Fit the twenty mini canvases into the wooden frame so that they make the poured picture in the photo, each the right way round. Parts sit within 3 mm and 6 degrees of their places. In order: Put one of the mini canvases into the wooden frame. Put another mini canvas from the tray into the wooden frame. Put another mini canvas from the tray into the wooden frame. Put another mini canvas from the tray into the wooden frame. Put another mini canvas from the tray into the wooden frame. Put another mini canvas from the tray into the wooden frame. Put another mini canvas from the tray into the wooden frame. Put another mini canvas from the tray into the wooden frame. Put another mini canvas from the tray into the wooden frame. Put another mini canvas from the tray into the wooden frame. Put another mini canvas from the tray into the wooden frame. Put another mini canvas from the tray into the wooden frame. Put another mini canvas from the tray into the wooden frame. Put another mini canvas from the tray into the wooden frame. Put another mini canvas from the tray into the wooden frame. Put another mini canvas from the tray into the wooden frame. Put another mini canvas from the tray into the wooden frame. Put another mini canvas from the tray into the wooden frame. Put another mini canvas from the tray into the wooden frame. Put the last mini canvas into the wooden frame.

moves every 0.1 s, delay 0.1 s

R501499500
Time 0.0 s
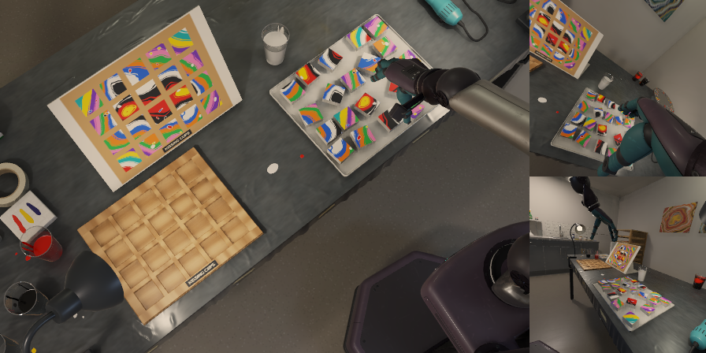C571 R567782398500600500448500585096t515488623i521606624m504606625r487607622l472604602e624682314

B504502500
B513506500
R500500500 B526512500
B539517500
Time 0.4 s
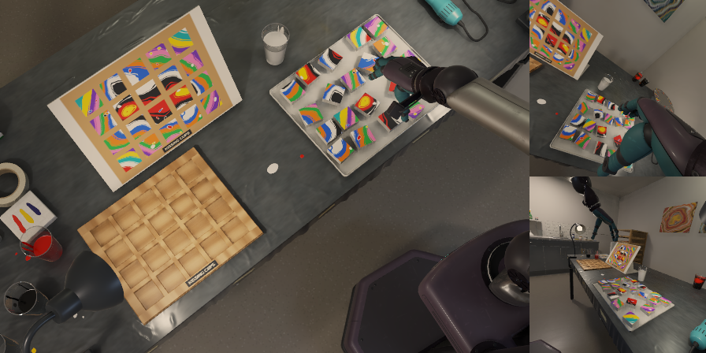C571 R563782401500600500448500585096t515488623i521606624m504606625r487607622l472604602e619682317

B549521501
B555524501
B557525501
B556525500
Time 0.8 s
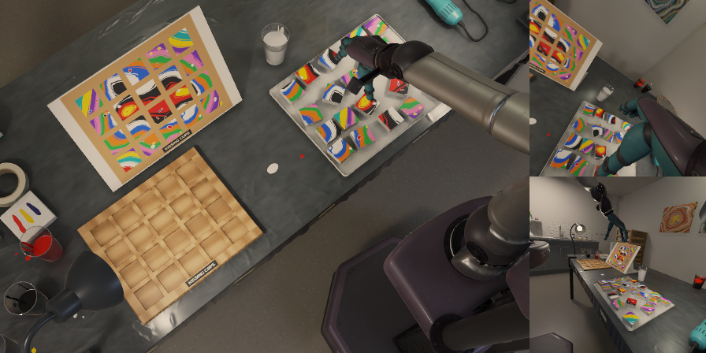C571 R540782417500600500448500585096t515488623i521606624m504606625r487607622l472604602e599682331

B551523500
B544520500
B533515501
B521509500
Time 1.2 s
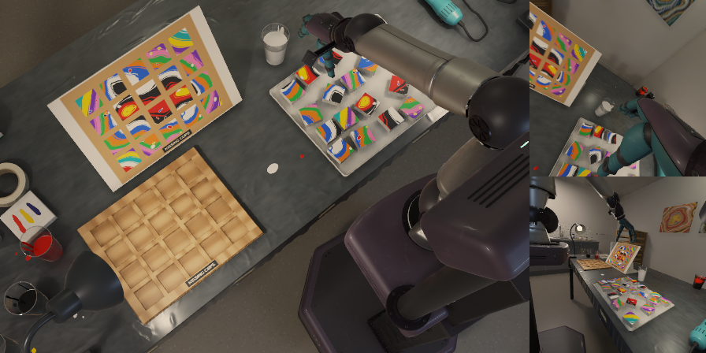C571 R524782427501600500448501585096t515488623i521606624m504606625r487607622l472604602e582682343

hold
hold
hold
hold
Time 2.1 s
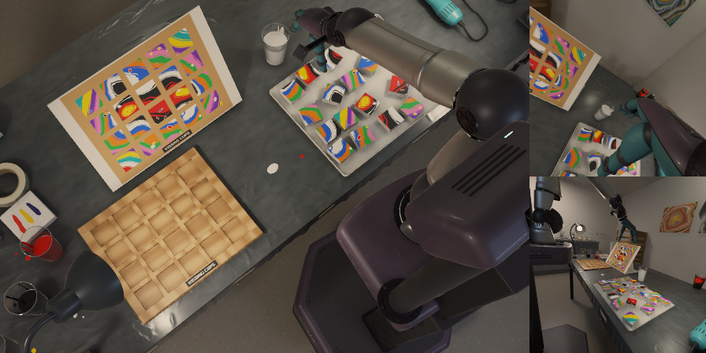C571 R523782428500600500448500585096t515488623i521606624m504606625r487607622l472604602e580682344

Ri501500500r500489501l500498501
Ri502500500m501500500r500458494l502476507
Rm502500500r502436467l506446496
Ri502500500m502500500r503448447l507438468
Rr502476454l504461454
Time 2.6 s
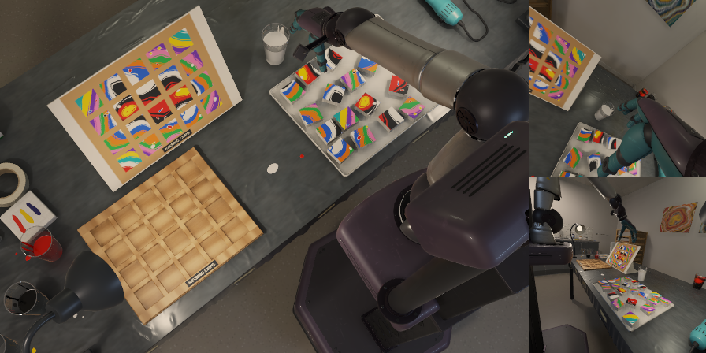C571 R523782428500600500448500585096t515488623i523605624m506606625r489543592l477551599e580682344

Rr501496475l502487462
Rr500500493l500501483
Rt500501500i500499500m500499500r500500497l501500495
R504501502500502500500t500512501i500485501m500488500l501500498
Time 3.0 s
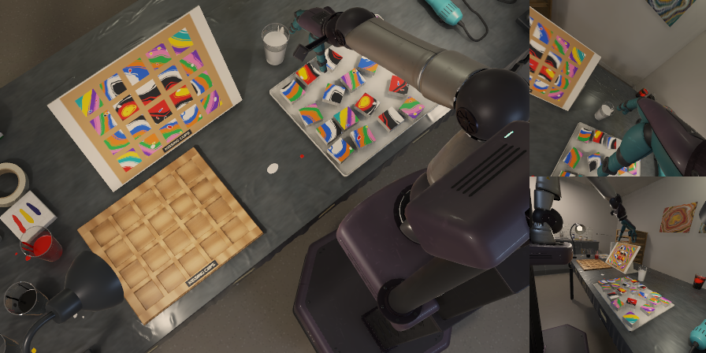C571 R523782428500600500448500585096t515488623i524605624m506606625r490540568l478539561e580682344

R508504505500506500500r500500499
R514507510500512500500t500514501i500487500m500488500l500500499
R520510515500516500500t500512500i500490500m500488500
R527514520500520500500t500506500i500495500m500489500
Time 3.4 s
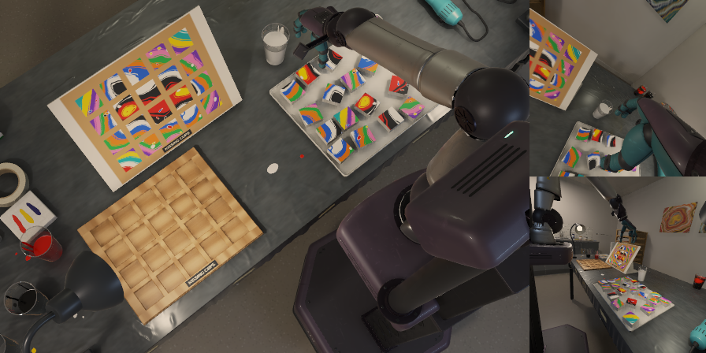C571 R527784431500600500457500590071t515504624i524588625m506591625r490540566l479539560e578682345

R534517525500521500500t500506500i500495500m500495500
R540520530500522500500t500501500i500499500
R544523534500522500500t500511500i500495500m500497500r500501498l500500499
R547525536501522500500t500501500i500499500m500499500r500501500l501500500
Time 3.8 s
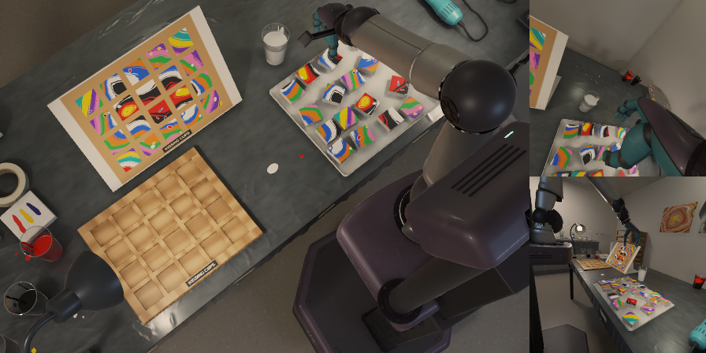C571 R537790439500600499478501598062t515508624i524584625m506586625r490540566l479539560e572683351

R549526537501522500500t500511499i499494499m500493499r500500499l500500499
R550526537501521500500t500497500i500501500m500499500r500500501l500500501
R550526537500521500500
R549528536500522499500
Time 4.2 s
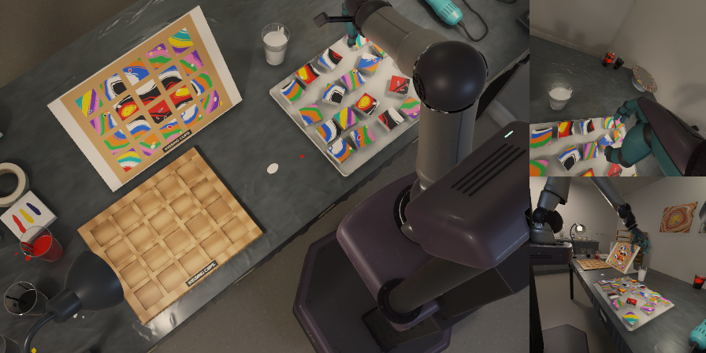C571 R552798452500600500503501600052t515514624i523581625m506581625r490540566l478539559e564688362

R547532535500522499500t500498500l501500500
R544536533501522499500
R542540531501522500500
R537546527501522500500
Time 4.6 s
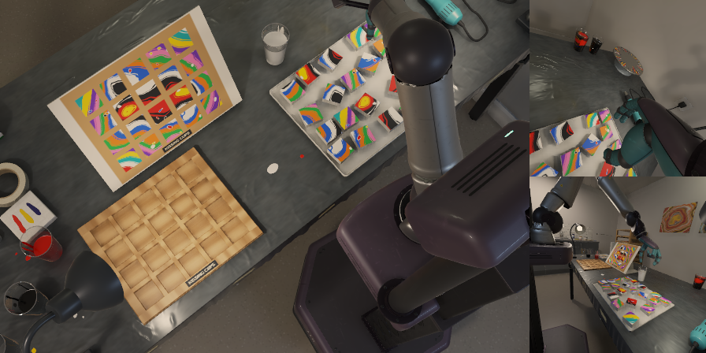C571 R567809464500600499528501596057t515511624i524582625m506583625r490540566l479539560e555697377

R533551524501522500500
R527553520501521500500
R521552515501521500500
R515547510500521500500
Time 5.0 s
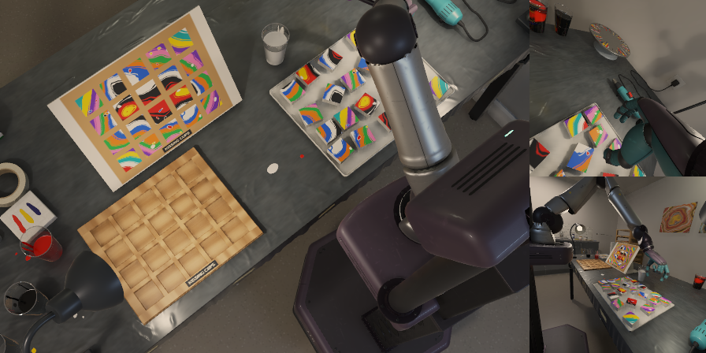C571 R578826473499600499551501586057t515511624i524582625m506583625r490540566l479539560e546712391

R509543506500522499500
R505536504500522499500
R503530502501522499500
R502522500501519500500
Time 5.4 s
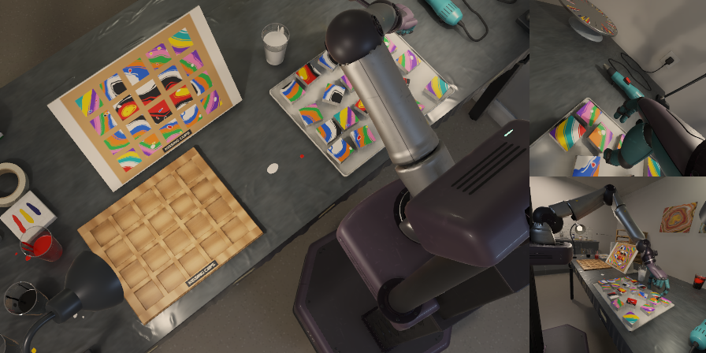C571 R581842475500600499573500568057t515511624i524582625m506583625r490540566l479539560e535728397

R501515499501515500500
R501509499500510500500
hold
hold
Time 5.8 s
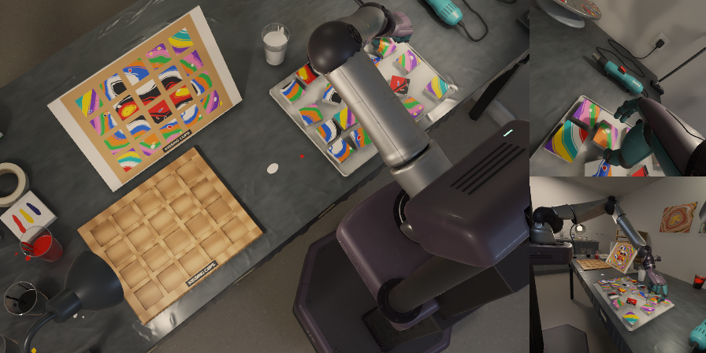C571 R581846475500600500582500558057t515511624i524582625m506583625r490540566l479539560e531735398

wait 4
R502499499
hold
hold
hold
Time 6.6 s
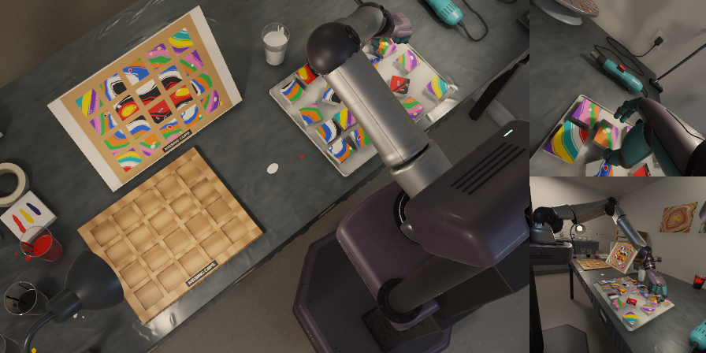C571 R581846475500600500582500557057t515511624i524582625m506583625r490540566l479539560e531735398

R501500500
R501506500
R502512501
R502517500
R501517500500501500500
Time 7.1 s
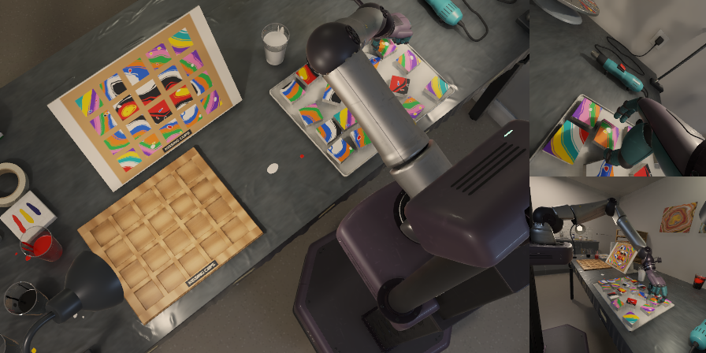C571 R581848475500600500582500557057t515511624i524582625m506583625r490540566l479539560e531737399

R501514499
R500511500
R501507500
R501505500
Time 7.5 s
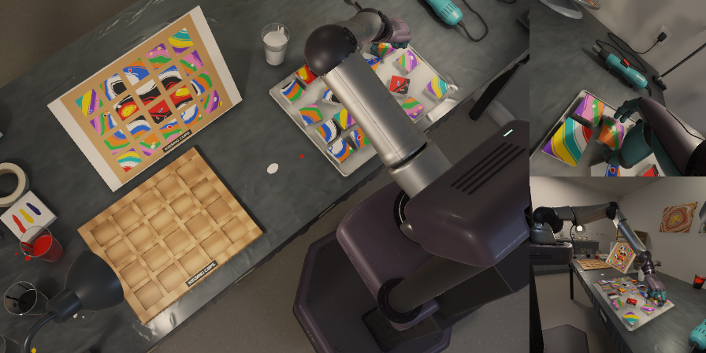C571 R581853475500600500583500556057t515511624i524582625m506583625r490540566l479539560e531741400

R501503499
hold
hold
hold
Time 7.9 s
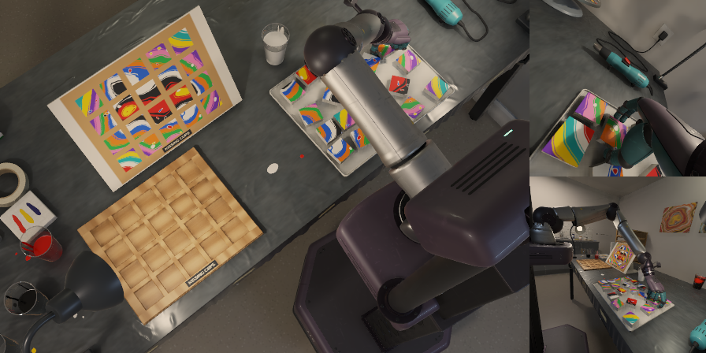C571 R581854475500600500583500556057t515511624i524582625m506583625r490540566l479539560e531742400

Rt500505500i500495500m500495500
hold
Rt500505500i500495500m500495500
Rt500504500i500495500m500495500
Rt500499500i500495500m500495500
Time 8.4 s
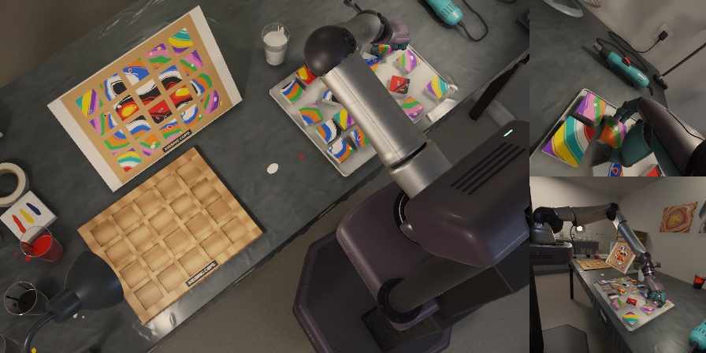C571 R581854475500600500583500556048t515514625i524577626m506577626r490540566l479539560e531742400

Rt500503500i500499500m500499500
Rt501510499i500498500m500498499r500500498l500500498
Rt501517498i499496499m500496498r500500497l500500497
R501498500i499494499m500494498l501500497
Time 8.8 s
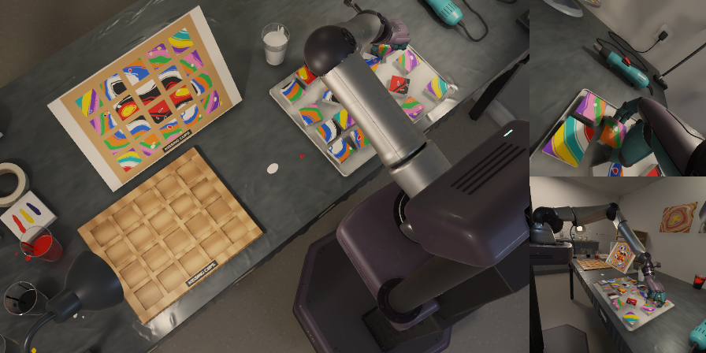C571 R581854475500600500583500556046t515516624i524577626m506577625r490540565l479539558e531742400

R501493500t501515498i499491499m500491498r500500497l501500497
R501486499500499500500r500500497
R499477498500493500500l500500498
R497472494500485500500r500500497l500500498
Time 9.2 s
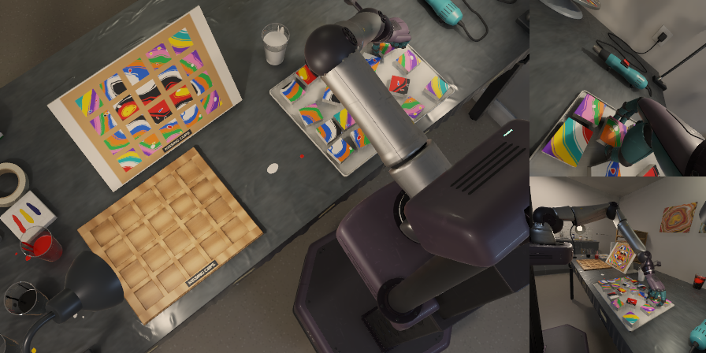C571 R582851475500600499581500558045t515516625i524576626m506576625r490540561l479539555e531738399

R487473485500475500500
R478478472500468500500m500493498r500501497l500501498
R467485461500463500500
R460490454500461501500
